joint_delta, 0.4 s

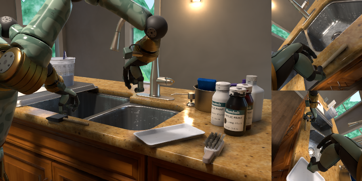R joints 148 1 -53 104 -118 84 40, 348 -284 159, 8 1 -100, 46 89 5, 18, tips 14 18 90, 14 61 91, 5 37 62. L joints 119 7 54 117 66 65 -58, 386 22 33, -1 2 -100, -100 -8 0, 16, tips 14 -19 90, 14 -59 92, 5 -37 63. Torso joints 717. Camera -248 -683 313, 82 54 -21, 55 -84 0

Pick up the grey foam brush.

R501498500504500499498501t500500500i500500500m500500500 L494499495499492500506501t500500500i500500501m500500500
